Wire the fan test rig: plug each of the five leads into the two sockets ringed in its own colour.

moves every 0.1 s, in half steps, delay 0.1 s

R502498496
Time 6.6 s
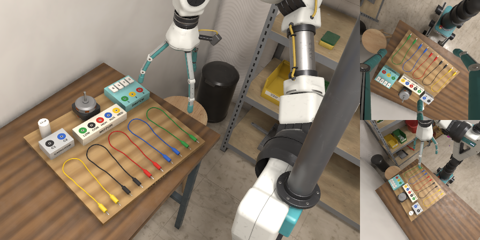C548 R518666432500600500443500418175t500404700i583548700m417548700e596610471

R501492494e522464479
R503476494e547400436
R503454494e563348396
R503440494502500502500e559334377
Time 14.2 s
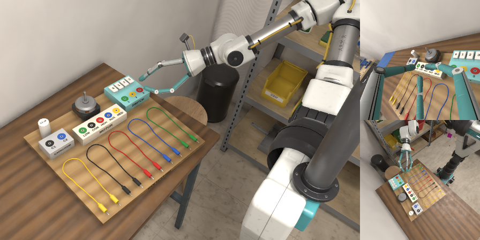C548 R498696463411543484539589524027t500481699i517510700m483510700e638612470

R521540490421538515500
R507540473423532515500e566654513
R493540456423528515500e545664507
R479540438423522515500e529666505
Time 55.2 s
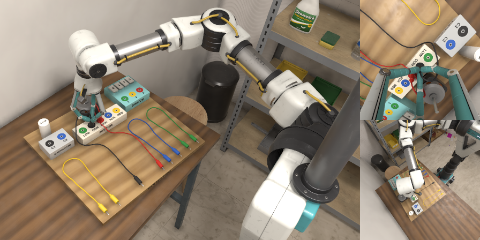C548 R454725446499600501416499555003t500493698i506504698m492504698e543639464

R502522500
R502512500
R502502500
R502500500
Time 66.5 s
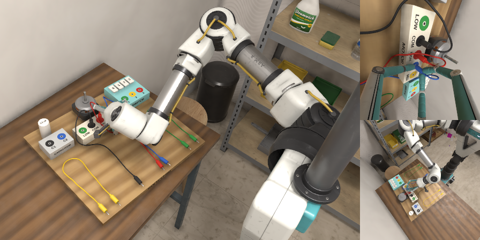C548 R467726456472567569475425562017t500479699i507509697m493510697e545638465

R501496506
R502496504
hold
hold
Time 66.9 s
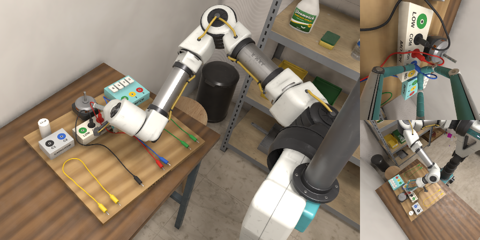C548 R467725457472568568475426563013t500479699i507504696m492505697e546637466

hold
R504510498
R504516498
R506524495
R506528495
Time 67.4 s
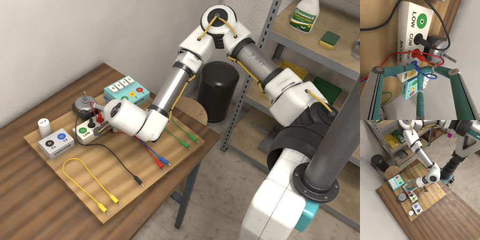C548 R467726457472567569475426562014t500479699i506506697m492507697e546638466

R506530495
R506530495
R504530498
R500524498
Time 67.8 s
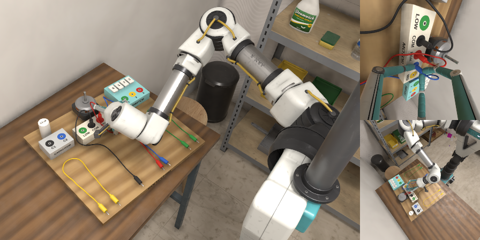C548 R467728456472567569475426562018t500479699i506510697m492511697e545640465

R502524500
R502524504
R504524504
R506524501m514489495
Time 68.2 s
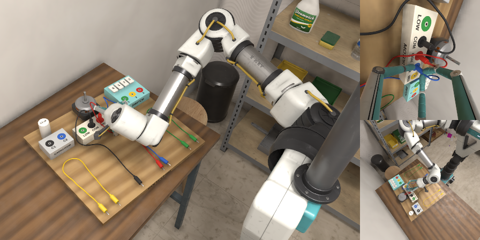C548 R467728456471566569476425562019t500480699i506511697m492512697e545640465

R506524499
Rt500498501
R504512502
R502502504t500496501e506490503
R501492506t500495501
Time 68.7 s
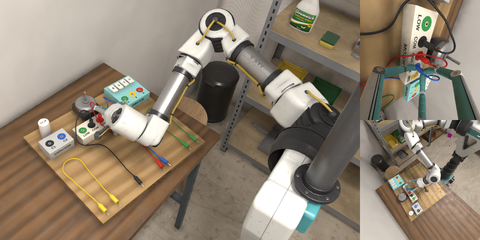C548 R467728456471567569475425562019t500480699i506511697m492512698e545639465

R501486508
R500488504t500503499i483491493m514493495
Ri483495494m513496496
Ri483498494
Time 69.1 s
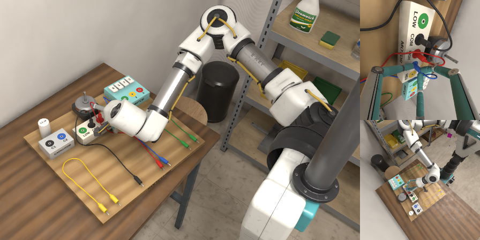C548 R467726458472568568474426563013t500478699i506503696m492504697e546637466

R504496498m513497496
Ri484498494m513496496
Rt500502500i511507503m490506502
R504494498i513508503m488507502
R504490496i514509503m488508502
